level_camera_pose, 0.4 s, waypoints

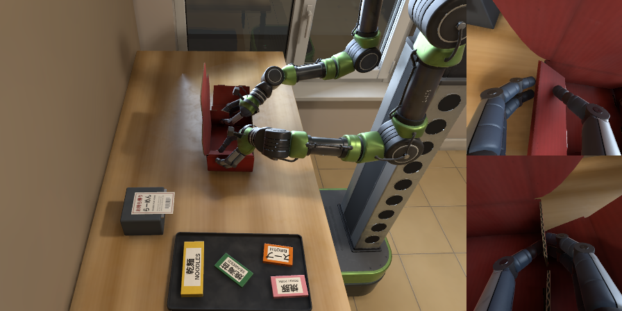R -8 897 1056, -79 62 -1, -1 -1 100, 0, tips 0 -6 143, 12 8 146, -12 8 147. L -8 859 835, -68 72 11, 0 -16 99, 27, tips 0 22 144, 12 -22 146, -12 -23 146. Base. Camera 928, 2 72 70, 100 -3 0
R498724514421562499499499600000t500500500i500500500m500500500 L498715459432572511500484599027t500500500i500500500m500500500 B500500500

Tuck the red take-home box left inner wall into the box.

R498726514421561499498500600000t500522488i500475486m500476487 L496719459424565502499497600023t500497500i500502500m500502500
